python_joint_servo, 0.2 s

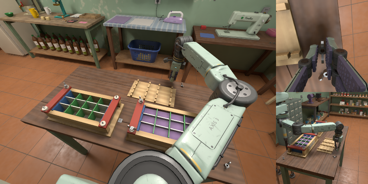R joints 40 97 -90 69 -84 92 -50, 855 -54 53, 0 0 -100, 98 -19 0, 12. Torso joints 619. Base. Camera 232 21 548, 65 18 -74, 27 -96 0
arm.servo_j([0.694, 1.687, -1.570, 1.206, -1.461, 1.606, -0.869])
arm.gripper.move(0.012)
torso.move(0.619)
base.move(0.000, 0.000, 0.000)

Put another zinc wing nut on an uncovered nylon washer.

arm.servo_j([0.706, 1.756, -1.521, 1.266, -1.407, 1.669, -0.810])
arm.gripper.move(0.007)
